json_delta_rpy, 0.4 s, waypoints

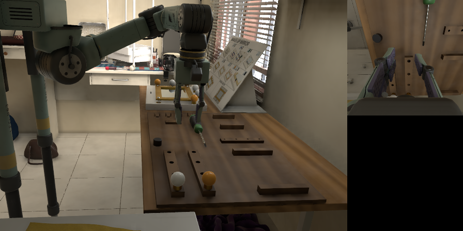R 591 -140 107, 1 0 -100, 100 4 1, 40. Base. Camera 492 -881 366, 7 94 -33, 100 -6 5

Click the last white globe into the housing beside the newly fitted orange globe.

{"arm": {"position": {"x": -28.7, "y": -150.8, "z": -0.5}, "rotation": {"roll": -0.4, "pitch": 0.0, "yaw": 1.0}}}
